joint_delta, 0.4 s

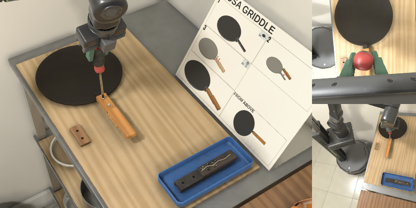R joints 36 31 67 21 87 -103, 484 -288 214, 16 33 -93, 90 -43 1, 33. Torso joints 418. Camera -215 -880 996, 58 35 -73, 52 -86 0

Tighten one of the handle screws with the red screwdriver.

R500470545504423664467
